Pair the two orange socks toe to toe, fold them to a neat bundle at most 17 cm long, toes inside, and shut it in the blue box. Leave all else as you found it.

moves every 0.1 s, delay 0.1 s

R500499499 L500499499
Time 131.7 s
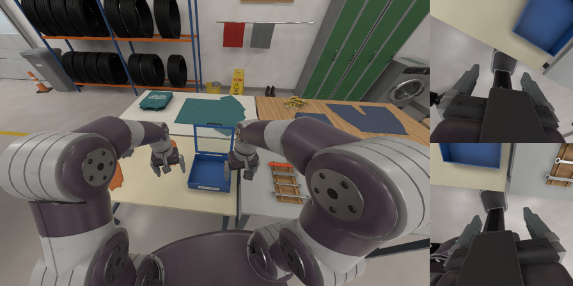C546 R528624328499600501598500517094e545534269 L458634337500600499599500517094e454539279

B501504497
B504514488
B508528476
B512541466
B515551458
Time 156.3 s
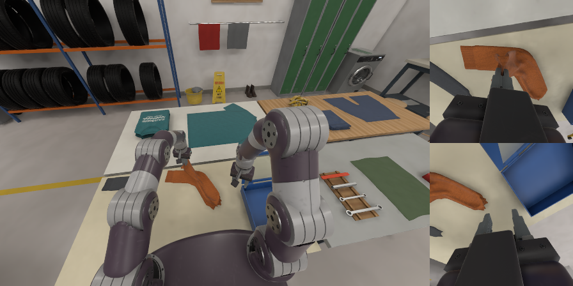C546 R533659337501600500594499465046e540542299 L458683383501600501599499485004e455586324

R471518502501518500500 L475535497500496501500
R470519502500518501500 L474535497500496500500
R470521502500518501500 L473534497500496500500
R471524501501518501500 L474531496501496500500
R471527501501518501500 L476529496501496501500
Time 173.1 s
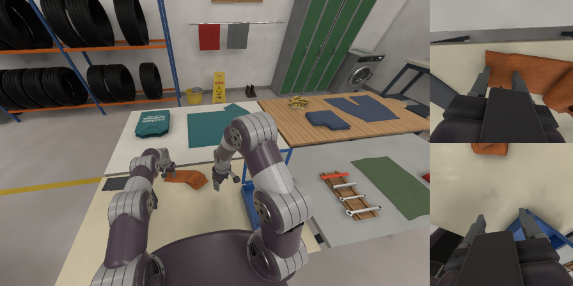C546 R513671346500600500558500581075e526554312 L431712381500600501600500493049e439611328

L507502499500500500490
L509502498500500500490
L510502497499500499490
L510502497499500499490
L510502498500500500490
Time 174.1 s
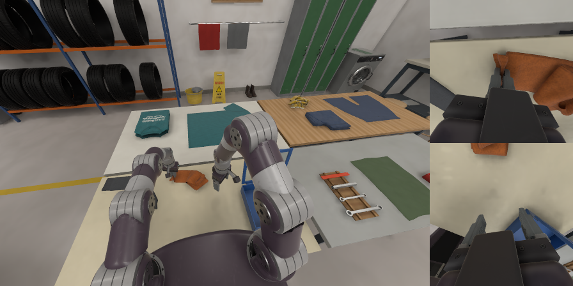C546 R513671346500600500558500581075e526554312 L437710381500600500600500492009e443608327

R501499498 L524459493500508500495
L533462489500511500500
L539469487499514500500
L544477487499515500500
L548486486499517499490
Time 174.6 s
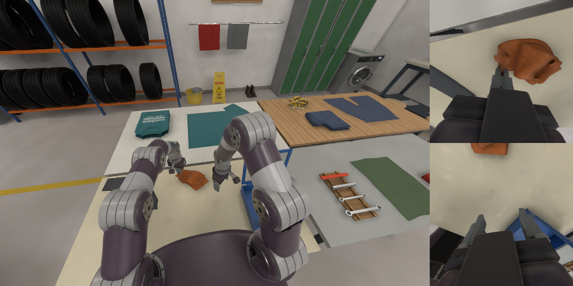C546 R513672346500600500558500581075e526555313 L452693376499600501597501474004e450593323

L550493486499517499500
L549499486499517500500
L545510487500516500500
L539522489500514499500
L526527492500509499500
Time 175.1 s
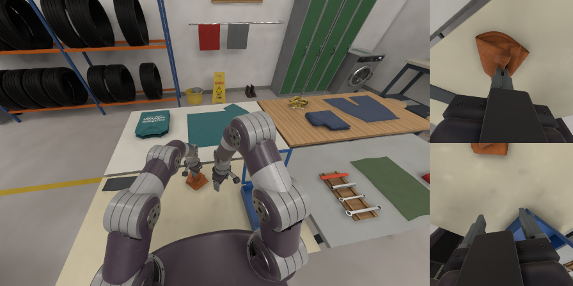C546 R513672346500600500558500581075e526555313 L476694370499600500585501447004e465589319

L513524495500505499510
L505513497501502499508
L502502498501501499509
L501495498
L501493498500500500500
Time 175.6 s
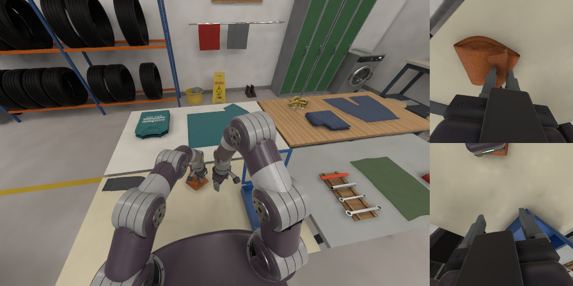C546 R513672346500600500558500581075e526555313 L482702368500600500581500442023e469595320

L501486499
L499478499500500500507
L491471494
R498500500 L481469488500500500515
R490502506 L469475482
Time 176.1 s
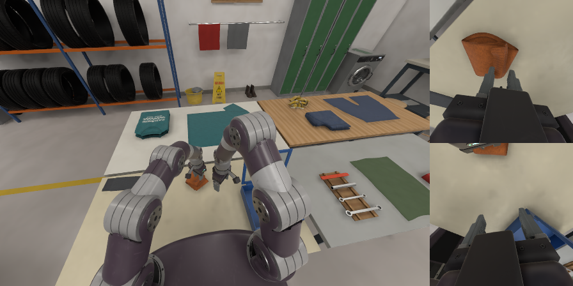C546 R513672346500600500558500581075e526555313 L480692366500600501581500442044e468588318

R481505513 L460485478499500500514
R470509523 L455491476
R461511529 L454493476499500501514
R457513532 L454494475
R457513532 L455495475500500501514
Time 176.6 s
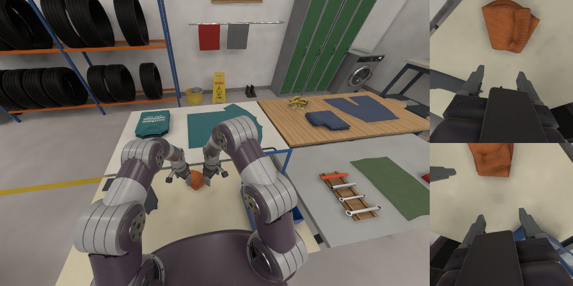C546 R499677357501600499558500581075e519562319 L459685355501600500581500441073e457575311

R458513532 L456495475
R459512531 L458495476499500501507
R467509525 L466496481
R476507518 L476497486
R488503510 L488498492
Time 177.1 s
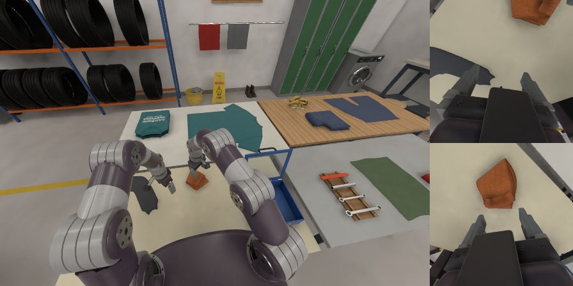C546 R479683372501600499558500581075e508580327 L438683345501600501581500441094e445569305

hold
L501499499
R501499499
R500501499 Le501503497
R498510500 L500499499
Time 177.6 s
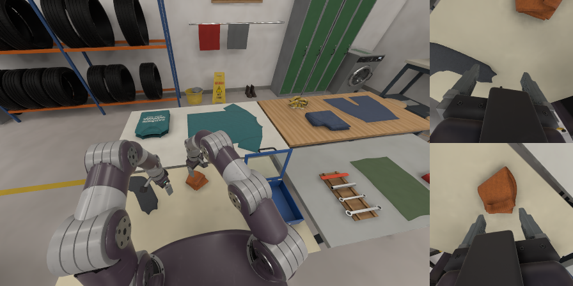C546 R477683374500600500558500581075e506583328 L436683344500600500581500442094e443568304

R497520500
R496530501
R496538500
R498534500
R500527499
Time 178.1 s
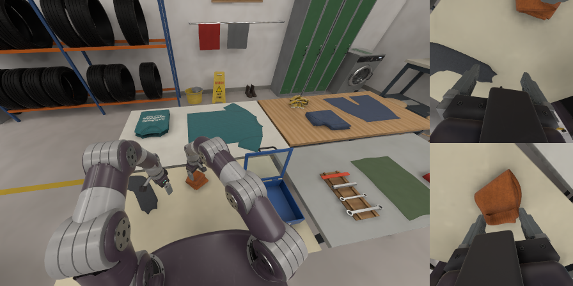C546 R475696374500600499558500581075e504592330 L436681344500600500581500442094e443567303

R501522499
R501520499
R501518499
R501517499
R501510499
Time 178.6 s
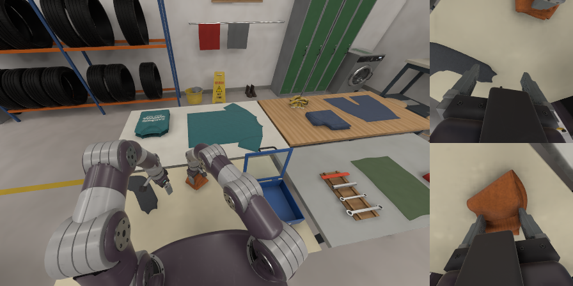C546 R475707374500600500558500581075e503602332 L436681344500600500581500442094e443567303

hold
hold
R501505499
hold
hold
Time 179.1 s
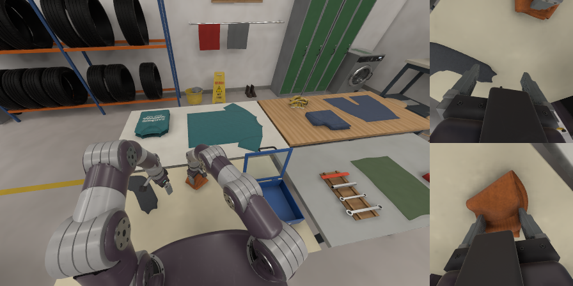C546 R475708375499600499558501581075e503604332 L436681344500600500581500442094e443567304

R501505498501500499490
R501504498501500499490
R502504499501500499490
hold
hold
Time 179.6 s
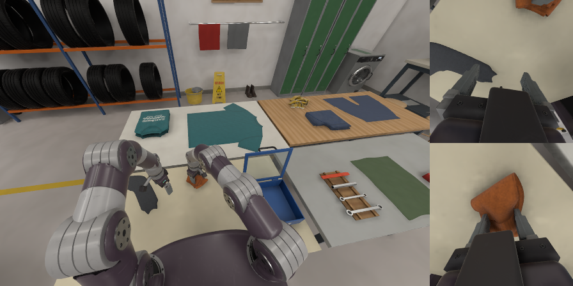C546 R474708375499600500558501582056e503604332 L436681344500600500581500442094e443567304

hold
R502505499500500499490
R502504499500500499490
R503504499501500499490
hold
hold
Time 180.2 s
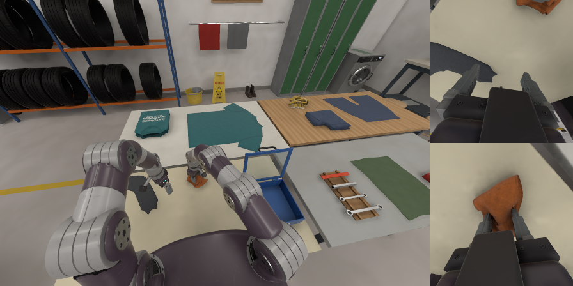C546 R474708375499600500558501582038e503604332 L436681344500600500581500442094e443567304

hold
R502504498500500499490
R502504498500500499490
R502504498500500500490
hold
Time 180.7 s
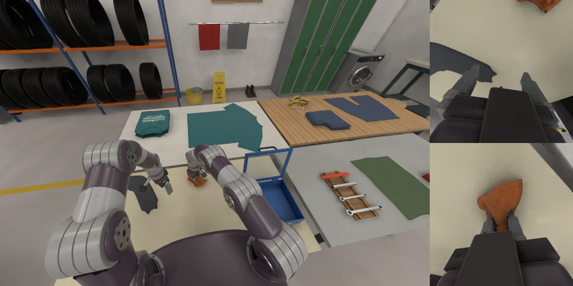C546 R474708375500600500558500582030e502604332 L436681344500600500581500442094e443567304

hold
hold
R502505498500500499490
R502504498500500499490
R502504498500500499490
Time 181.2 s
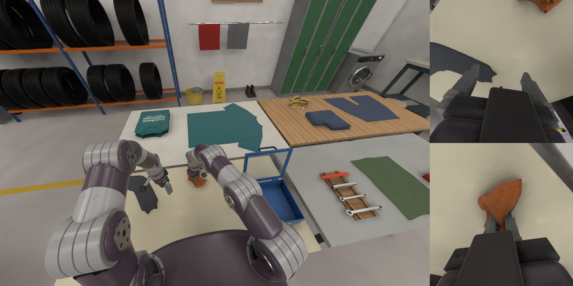C546 R474708375499600500558500582020e502603332 L436681344500600500581500442094e443567304

R503505498500501499490
R503505498500501500491
R502505498500500500491
R502498498500500499491
R502486498
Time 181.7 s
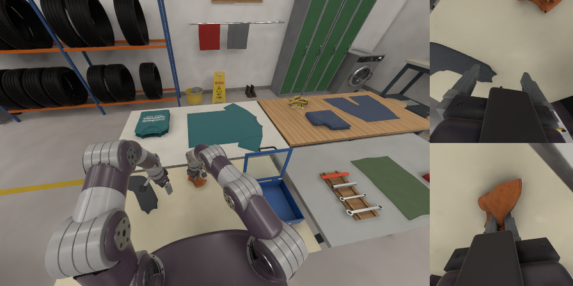C546 R474708375499600500558500581018e503603332 L436681344500600500581500442094e443567304

R502470499
R501454499
R501444499
R501441498
R501448499
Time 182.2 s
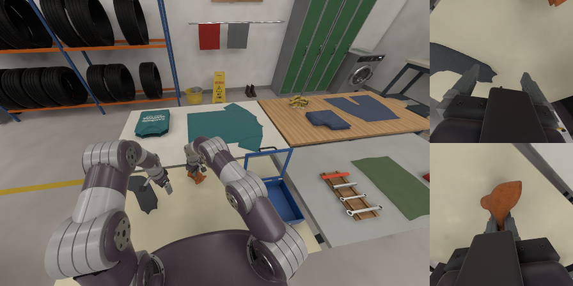C546 R475691374500600501558499581017e504589329 L436681344500600500581500442094e443567303

R501460499
R501474500499500500500
R501487500
hold
hold
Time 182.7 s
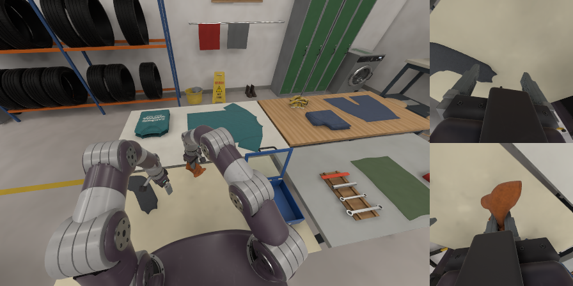C546 R475673375500600500558500581017e507578326 L436681344500600500581500442094e443567303

hold
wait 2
R509499490500498500500
R519499480500497500500
R531498470500495500500
R539498464500493500500
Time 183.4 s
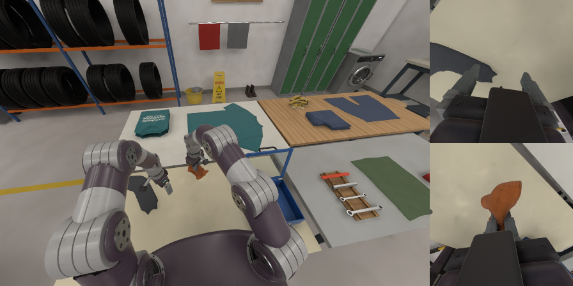C546 R480673369500600500556500583017e508574324 L436681344500600500581500442094e443567303

R543498462499492500500
R545499463499491499500
R547499465499491499500
R548499467499491499500
R549499468499490499500
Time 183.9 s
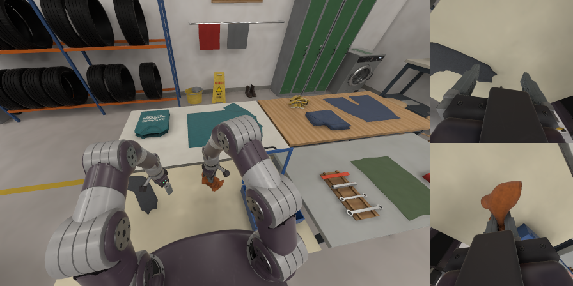C546 R503673351499600501543500590017e519559316 L436681344500600500581500442094e443567303

R550499470499490499500
R552499473499489500500
R552499475499488499500
R553499478500488499500
R554499481500488499500
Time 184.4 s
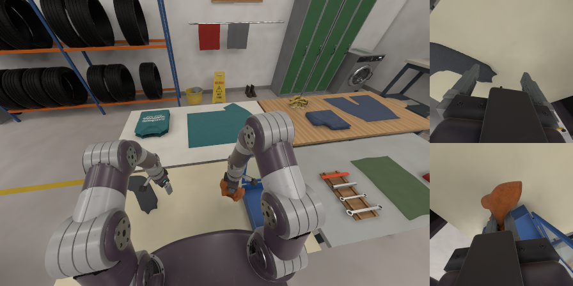C546 R529673337499600500525500597017e534552310 L436681344500600500581500442094e443567303

R556499484499488499500
R556499487499488499500
R557499491500487499500
R556500493500487499500
R557500496500487499500
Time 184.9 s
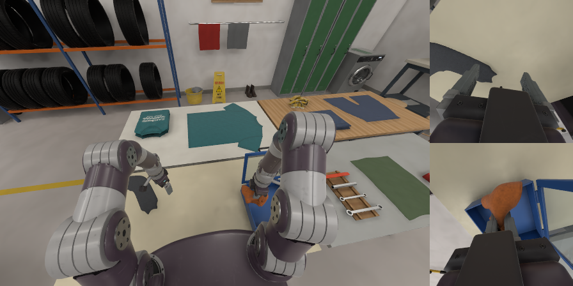C546 R558673330498600500504500600017e552550307 L436681344500600500581500442094e442567303

R555499499500488498500
R546499500500490498500
R534499501500492498500
R518499500500495499500
R506499500
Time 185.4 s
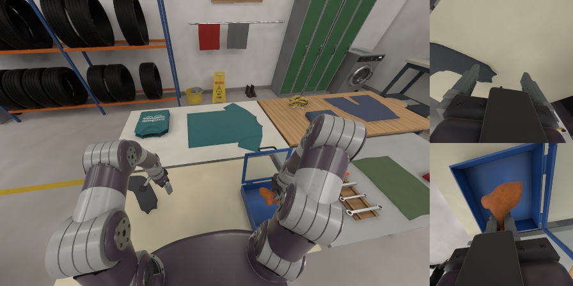C546 R581673329499600500487500599017e566552305 L436681344500600500581500442094e442567303

hold
hold
hold
hold
R500499499500499500500
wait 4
R500509499
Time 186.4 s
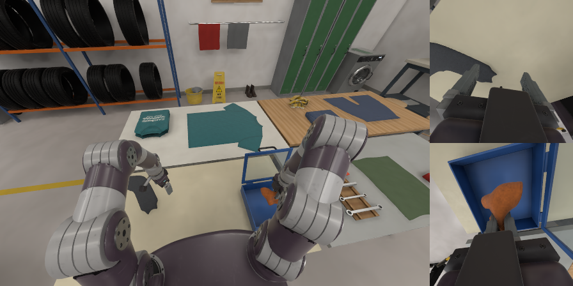C546 R582673330500600500486500599017e567552305 L436681344500600500581500442094e442567303

R500521499
R500535499
R500542500
R499541499
R499535499
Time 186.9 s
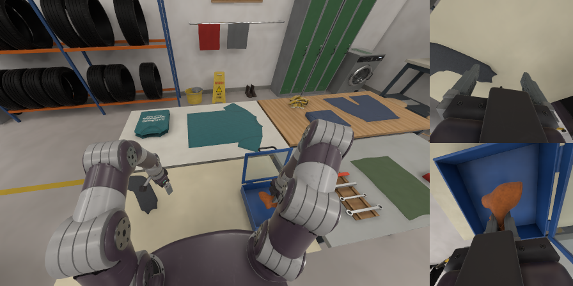C546 R582687330499600499486501599017e572562314 L436681344500600500581500442094e442567303

R499530499
R499528498
R499525499
R500520499501500500510
R500511499501500500508
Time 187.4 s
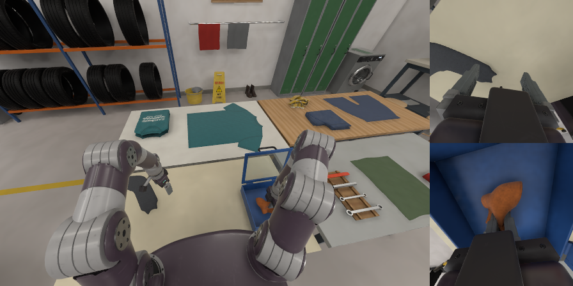C546 R581704330500600499486501599017e577577322 L436681344500600500581500442094e442567303

R500505498500499500523e499506499 Le500500501
hold
R499503498500500500539
R499503499
R500503499
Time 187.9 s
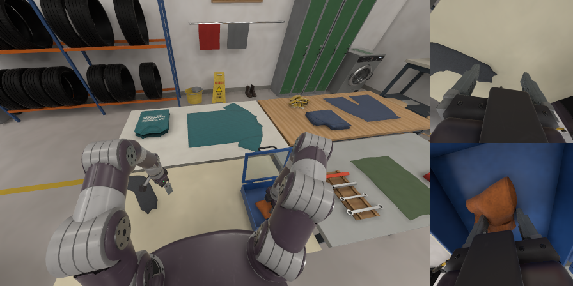C546 R582706330500600500486500599076e577580322 L436680344500600500581500442094e443566304

R500503498
hold
hold
hold
R500492498
R500478498e494481488 Le500500501
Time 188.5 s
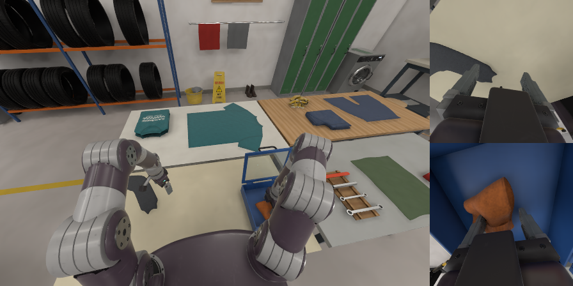C546 R582706330500600499486501599075e577580322 L436680344500600500581500442094e443567304

R500463498
R499450499501500500497
R499445499
R499445499500500500491
R500445500
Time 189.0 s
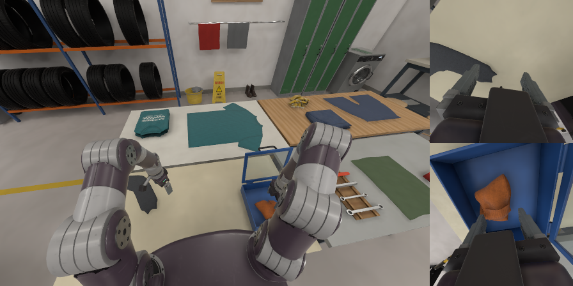C546 R582683330500600501486499599065e571562312 L436680344500600500581500442094e442566304

R500444500499500501488
R500444499
R500444499499500500488
R499445501
R498447507500500501492
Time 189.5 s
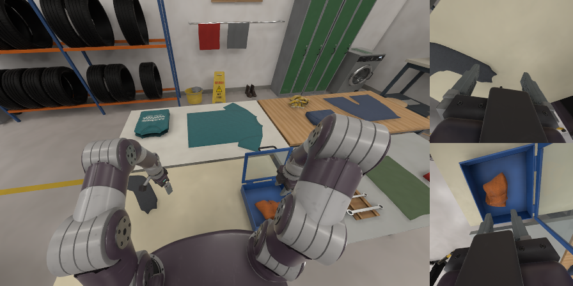C546 R582654330501600501486500599041e561544294 L436680344500600500581500442094e442566304

R496454522503500501500
R495463536505500502494
R493471546506500502500
R492477551506500502500
R492484553506500501500
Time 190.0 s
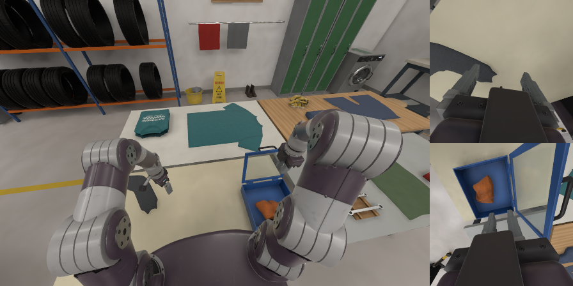C546 R579634347499600508486492599027e556539289 L436680344500600500581500442094e442566304

R492490553505500501500
R491494553504500501500
R491496552504500501500
R493498542
R495499529
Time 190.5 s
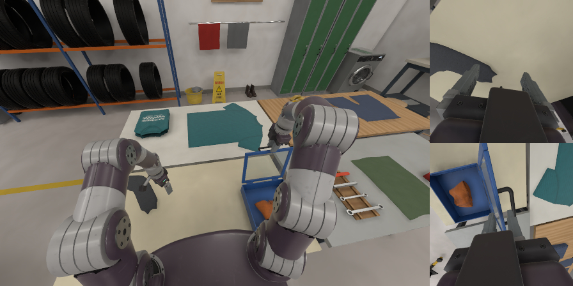C546 R575630374498599513486486598027e557545304 L436680344500600500581500442094e442566303

R496499515502500500500
hold
hold
hold
R500499499
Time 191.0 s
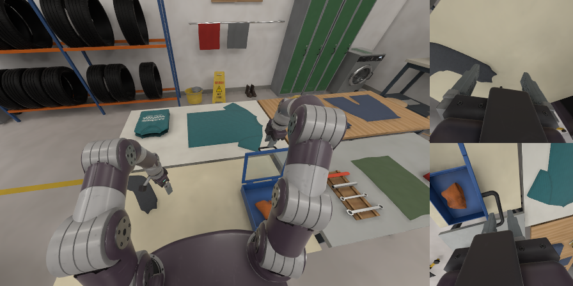C546 R574630380498599515486485598027e558548310 L436680344500600500581500442094e442566303

hold
R499502499500500500497
R496509498500499500497
R495515498
R496518500500499500500
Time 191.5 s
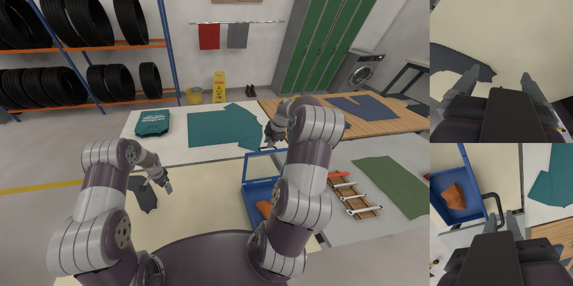C546 R574633380498599515485485598024e558548310 L436680344500600500581500442094e442566303

R498518501
R499516502
R499511501500500500497
R499506499
R500502499501500500497
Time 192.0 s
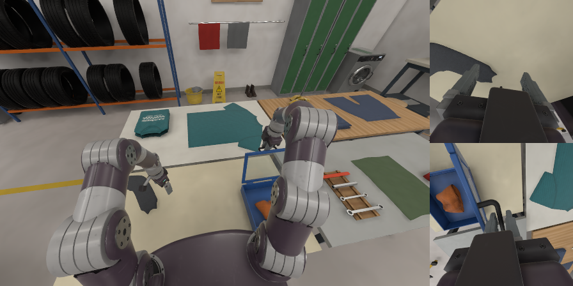C546 R573642381497599514484485598021e558552313 L436680344500600500581500442094e442566303

hold
R500498499500500500497
hold
R499499499500500500497
hold
